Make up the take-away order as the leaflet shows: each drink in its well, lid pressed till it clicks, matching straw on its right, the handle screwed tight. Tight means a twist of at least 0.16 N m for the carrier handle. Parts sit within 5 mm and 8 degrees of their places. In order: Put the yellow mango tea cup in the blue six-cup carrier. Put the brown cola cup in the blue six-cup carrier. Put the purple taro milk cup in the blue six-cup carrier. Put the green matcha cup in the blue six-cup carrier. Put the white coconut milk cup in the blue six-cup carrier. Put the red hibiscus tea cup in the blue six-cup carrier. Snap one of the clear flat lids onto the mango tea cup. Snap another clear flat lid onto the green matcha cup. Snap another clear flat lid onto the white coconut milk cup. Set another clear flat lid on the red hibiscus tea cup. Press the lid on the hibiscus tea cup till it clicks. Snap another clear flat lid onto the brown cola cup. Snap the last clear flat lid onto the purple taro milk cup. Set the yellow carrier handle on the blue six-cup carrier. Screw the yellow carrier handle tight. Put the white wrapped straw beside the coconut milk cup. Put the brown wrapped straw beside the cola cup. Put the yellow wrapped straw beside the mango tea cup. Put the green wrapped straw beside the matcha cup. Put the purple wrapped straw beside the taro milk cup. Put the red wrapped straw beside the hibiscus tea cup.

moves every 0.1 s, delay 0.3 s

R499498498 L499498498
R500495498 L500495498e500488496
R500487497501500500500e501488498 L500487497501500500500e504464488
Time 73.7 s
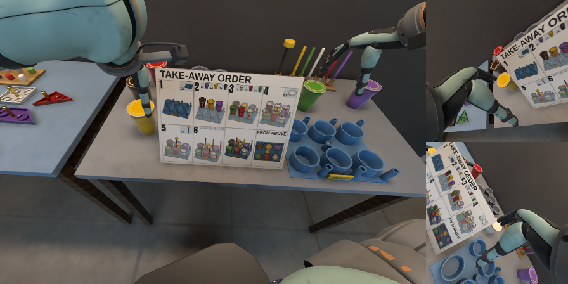C552 R576553337500600500464500593080t513490603i518589604m503589605e631545272 L469561325500600500536500407081t513510603i518411604m503410605e409526273 E479544

R500478496e501478497 L500478497e507450483
R500474496e500473497 L500473497e508451484
R500475498e500473499 L499474498e508459486
R499478500e500475499 L498479500e508465489
R498486501e501479499 L498487501e507472493
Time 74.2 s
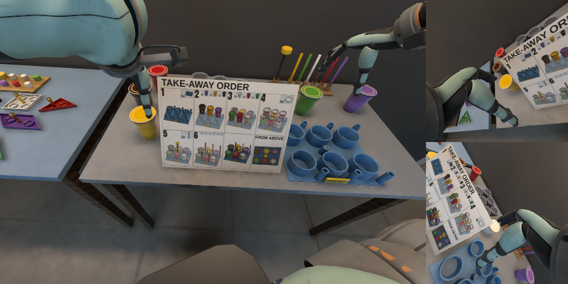C551 R574552340500600500464499593080t513490603i518589604m503589605e629545274 L468561328500600501536501407081t513510603i518411604m503410605e410515270 E479544

R498494501 Le506482496
R499498500500500500500
L499500499
L499497499500500500500
hold
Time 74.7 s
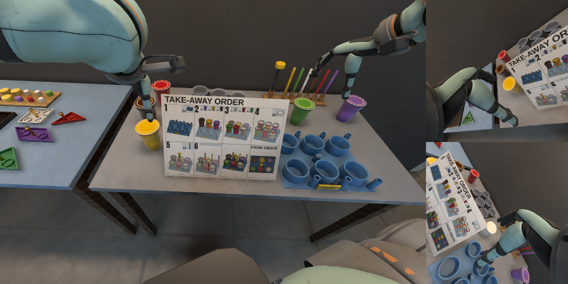C549 R573555345500600500463500593080t513490603i518589604m503589605e628545277 L466564332500600500536500407081t513510603i518411604m503410605e411510270 E479544

R499498497 E502501
E518506
E545515
E570523
E578526
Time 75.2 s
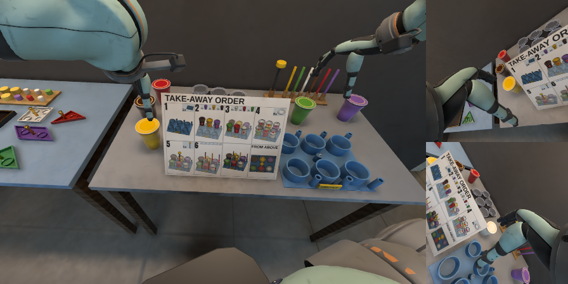C549 R575555343500600500465500594080t513490603i518589604m503589605e629545275 L468563333500600500535500406081t513510603i518411604m503410605e412510271 E480545

E563521
hold
hold
hold
hold
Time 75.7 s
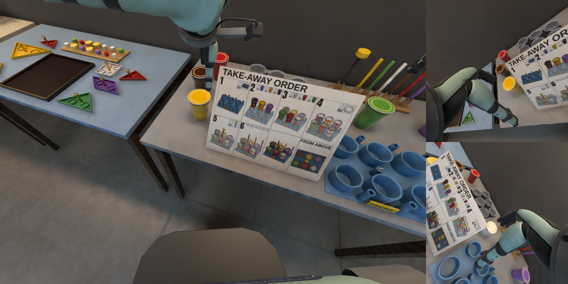C556 R608553315500600500498500600080t513490603i518589604m503589605e637542232 L503561340500600500502500400081t513510603i518411604m503410605e430508299 E499551

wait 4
R497499500
R494500502500499501500e500501506
R491501505500498502500e501506510
R488503507500498502500e501507512
R484504509500497502500e500506516
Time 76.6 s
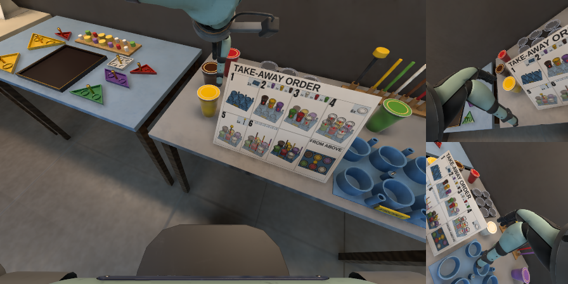C557 R609553313500600500500500600080t513490603i518589604m503589605e637542230 L505561340500600500500500400081t513510603i518411604m503410605e432508301 E500552

R480503511501496503500e500506517
R477502513501495503500e499505521
R474501513500494502500e498505526
R472500513500494501500e497502527
R470498513501494501500e496499526
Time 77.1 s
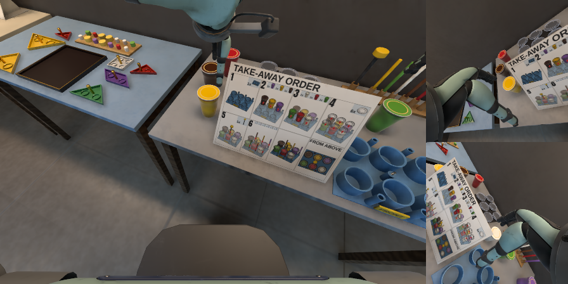C556 R600556319495600500494500600080t513490603i518589604m503589605e637545240 L505561340500600500500500400081t513510603i518411604m503410605e432508301 E500552

R470497511501494500500e495498526
R471496509501494499500
R473495508501495499500
R475494507501495499500e494494520
R479494505501496498500e494492517
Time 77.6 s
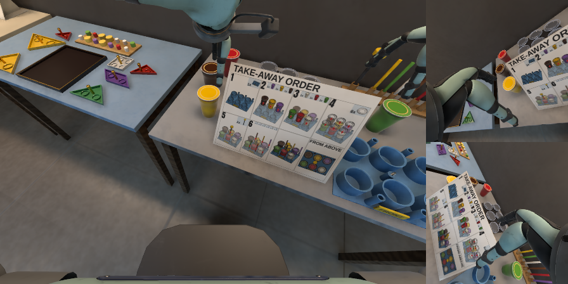C557 R586556326495600499483501598080t513490603i518589604m503589605e634543253 L505561340500600500500500400081t513510603i518411604m503410605e432508301 E500552

R483495503501497498500e495491512
R487495501501498499500e496492508
R492497499501499499500e497497506
R496497499e498499504
hold
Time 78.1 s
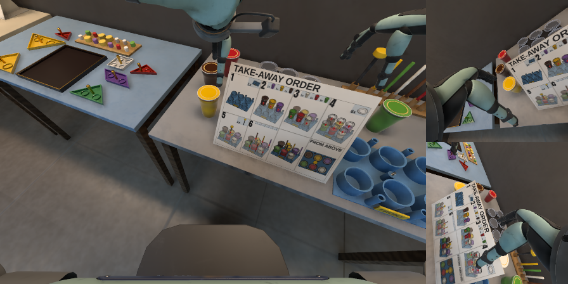C557 R576554329499600499476501597080t513490603i518589604m503589605e632539261 L505561340500600500500500400081t513510603i518411604m503410605e432508300 E500552

hold
hold
hold
hold
R498497498
hold
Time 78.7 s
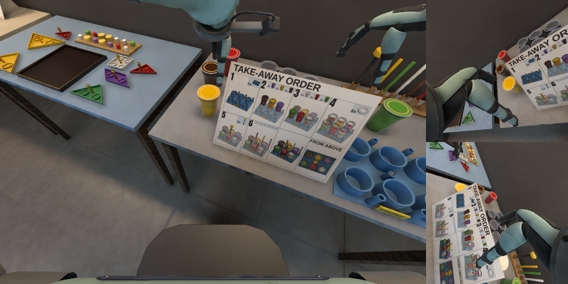C557 R574553329500600500475500597080t513490603i518589604m503589605e631538262 L505561339500600500500500400081t513510603i518411604m503410605e432507300 E500552

R498497498
hold
hold
hold
Lt500502499i500498499
Lt500507497i500491496m500495498
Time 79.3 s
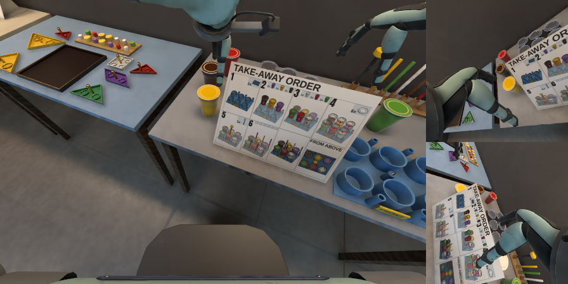C557 R573553329500600500475500597080t513490603i518589604m503589605e631537262 L505561339500600500500500400081t513510603i518411604m503410605e432507300 E500552

Lt498514492i500485491m500487492
Lt499516489i500483489m500485490
Lt498514490i500486489m500485489
Lt499509492i500490491
Lm500493495
hold
L499499499t502500500i500503502m500501501
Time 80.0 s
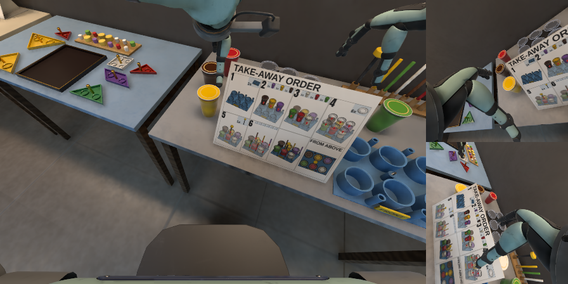C557 R573553329500600500475500597080t513490603i518589604m503589605e631537262 L505561339500600500500500400081t511529591i518393593m503393593e432507300 E500552

L498505506500502500500t502496504i500507505m500506504
L496515515499504500500
R499499499 L494524524499506499500t501496503i500506504m500505504
L493531531500508499500t500497502m500504503
L493534534501509500500
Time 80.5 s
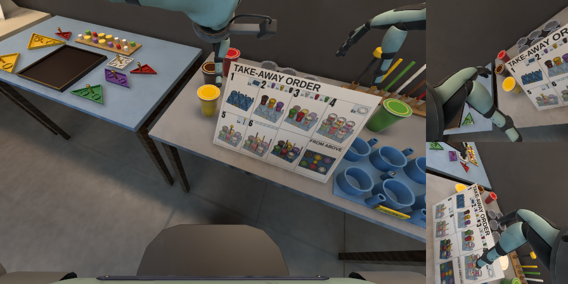C557 R573553329500600500475500597080t513490603i518589604m503589605e631537262 L505564343500600500497500400081t513529592i518396594m503394595e431511303 E500552

L493535535501509500500t500498502
L493536535501509499500t500497502
L493536535501510499500i500502501m500502501
L493536536501510499500t500502499i500499500m500500501
L493536536501509499500t500498500i500500501m500501500
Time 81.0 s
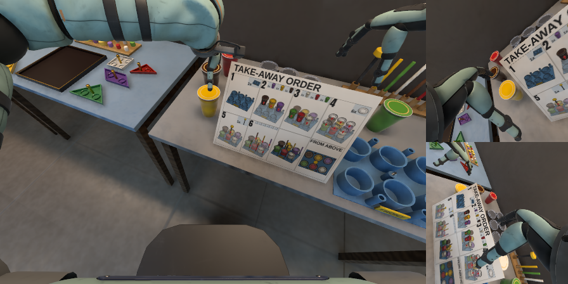C557 R574553329500600500475500597080t513490603i518589604m503589605e631537261 L502581359500600499483499401081t513525595i518399596m503398597e429526308 E500552

L494533533502508500500t500492504i500504502m500503501
L494529529502508500500t500498501i500501500m500500499
L495522523501506499500t500498501i500504501m500501500
L497515516501504499500t500505497i500497499m500498500
L498508508t500502499
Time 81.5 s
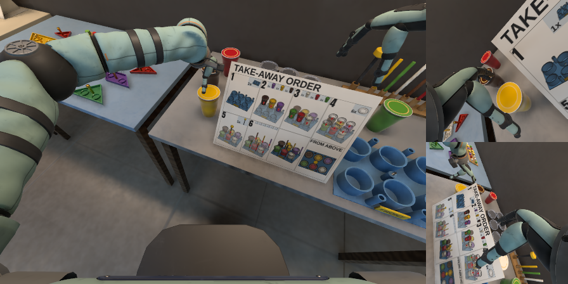C557 R574553329500600500475500597080t513490603i518589604m503589605e631537261 L499601379499600499466499406081t513520597i518401598m503400598e432545311 E500552

L498501502501501500500
hold
hold
hold
hold
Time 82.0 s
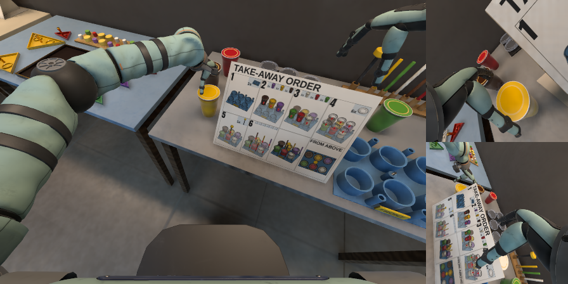C557 R574553329500600500475500597080t513490603i518589604m503589605e631537261 L498607385500600499461499408081t513522596i518399597m503398598e437553311 E500552

hold
L499497498
hold
hold
L499498498
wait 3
L498505498
L498513497e501505498
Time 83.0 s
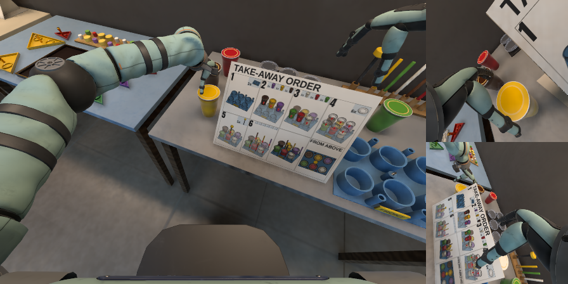C557 R574553329500600500475500597080t513490603i518589604m503589605e631537261 L498607385500600499461499408081t513522597i518399597m503398598e436552312 E500552

L498518497
L498520498
L499519498
L499515498
L499511499
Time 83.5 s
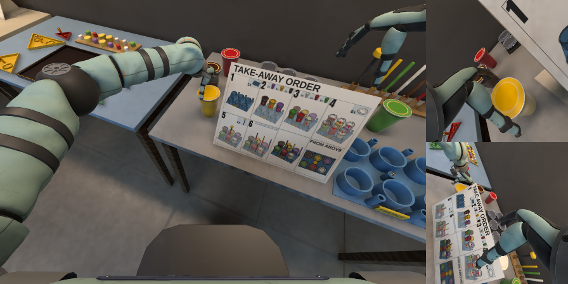C557 R574553329500600500475500597080t513490603i518589604m503589605e631537261 L497615385500600499461499408081t513522597i518399597m503398598e437556311 E500552

L499507498
L499502498
hold
hold
Lt502502500i501506504m500505505
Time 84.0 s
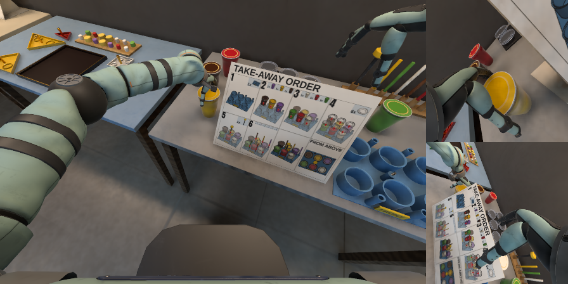C557 R574553329500600500475500597080t513490603i518589604m503589605e631537261 L497621385500600499461499408081t513522597i518399597m503398598e438560311 E500552

Lt504496503i500513505m500512504
Lt504488507i501515506m500515504
Lt497487506i500512505m500515503
Lt495484505i500506503m500514502
Lt492484503i499512503m500513502
Lt489483502i499515503m500515500
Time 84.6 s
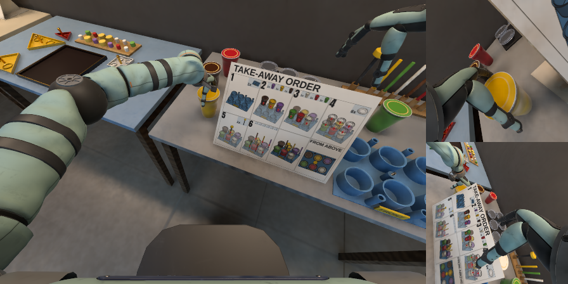C557 R574553329500600500475500597080t513490603i518589604m503589605e631537261 L497621385500600499461499408081t516515602i518411603m503413603e438560311 E500552

Lt490480501m500515500
Lt493475501i499511502
L499499498500500500500t499474502m500515499
Lt502477502i499511502
Lt506480502i499513502m500518499
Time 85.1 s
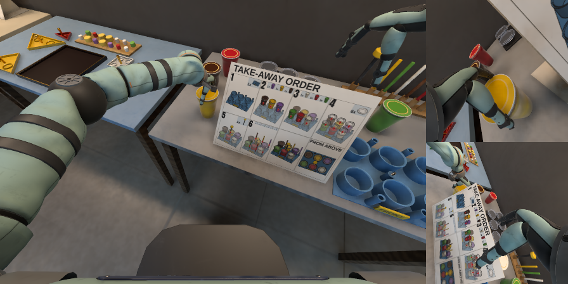C557 R573553329500600500475500597080t513490603i518589604m503589605e631537261 L497621385500600500461500408081t504509602i518414604m503415604e438560311 E500552

L499497499
L499487499
L499473499
L499459498
L499450497
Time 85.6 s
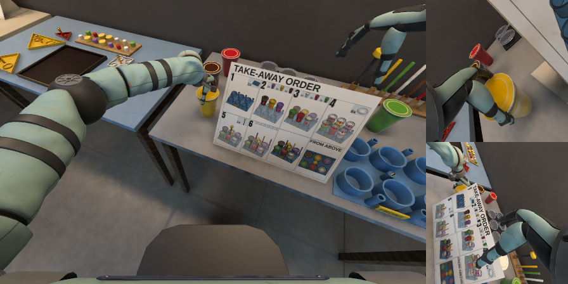C557 R574553329500600500475500597080t513490603i518589604m503589605e631537261 L497620384500600500461500408081t509506603i518412603m503414604e437559311 E500552

L499447497e497472501
L499446498e499471500
L499446499e500474498
L499446499e503475498
L499446499e505475497
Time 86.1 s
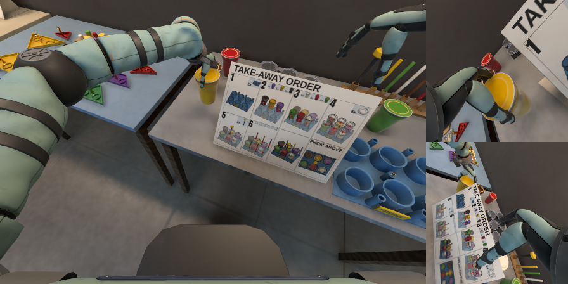C557 R574553329500600500475500597080t513490603i518589604m503589605e631537261 L497595384500600500461500408081t510505604i518411602m503412604e434545311 E500552

L499446498e506476496
L499446498e509477496
L499447498e512478496
L499447498e514479496
Re498501502 L499448498e516478495
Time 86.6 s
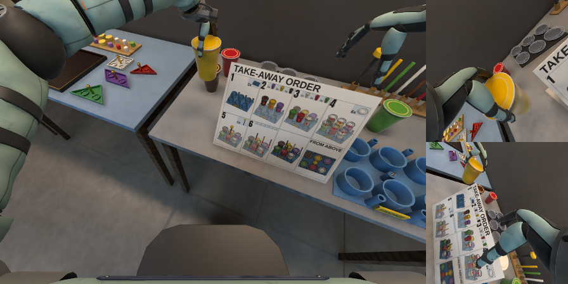C557 R574553329500600500475500597080t513490603i518589604m503589605e631537261 L497570384500600500461500408081t511504604i518410602m503412604e435534310 E500552

Re498501502 L499453498e518479494
L499459498
L498468498501500500500
L498480498
L498488498
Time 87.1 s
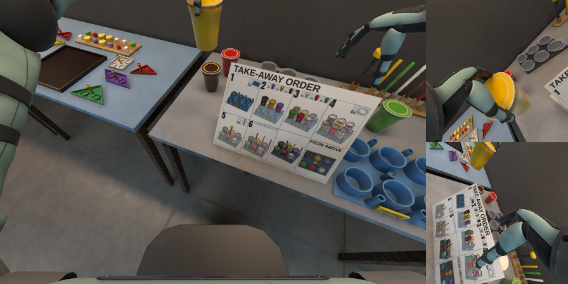C556 R574554329500600500475500597080t513490603i518589604m503589605e631538261 L497542385500600499461500408081t511505604i518410602m502412604e444520307 E500552

hold
hold
hold
hold
hold
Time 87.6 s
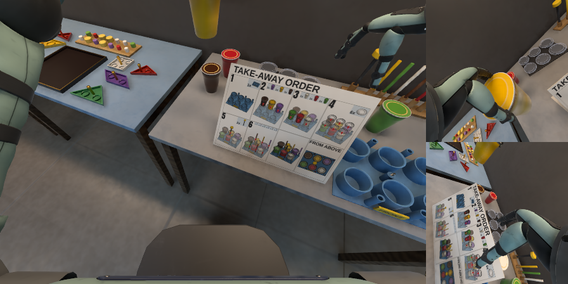C556 R573554329500600500475500597080t513490603i518589604m503589605e631538261 L497538385500600500461500408081t511504604i518410602m502412604e447518306 E500552

hold
L498497497
hold
L498498497
hold
hold
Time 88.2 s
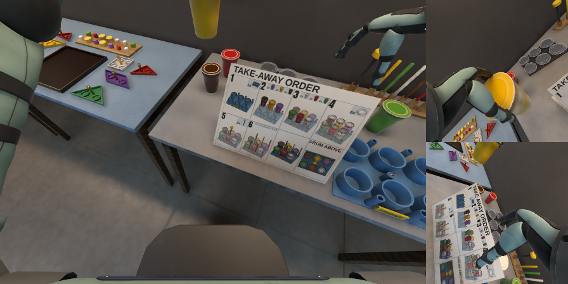C556 R573554329500600500475500597080t513490603i518589604m503589605e631538261 L497538385500600500461500408081t511505604i518410602m502412604e447518306 E500552

B500499497
B502496489
B504491477
B506486464
B507482453
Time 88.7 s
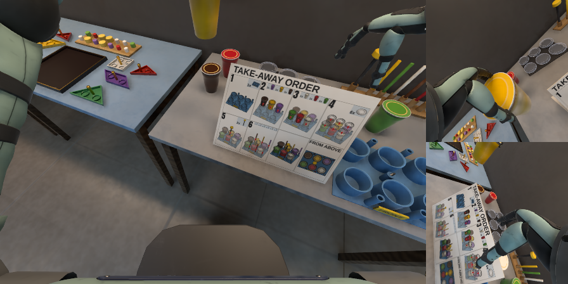C556 R574554329500600500475500597080t513490603i518589604m503589605e632538261 L497538384500600500461500408081t511505604i518410602m502412604e448518307 E500552

B509478444
B510474436
B510472430
B510471426
B511471425
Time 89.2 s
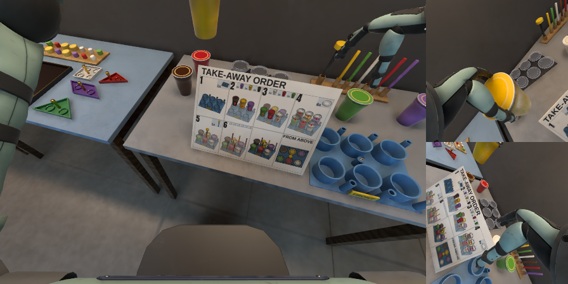C556 R574554329500600500475500597080t513490603i518589604m503589605e634538258 L497538384500600500461500408081t510504604i518410602m502412604e451518308 E500552

B511471425
B510471428
B510473433
B509476439
B508480448
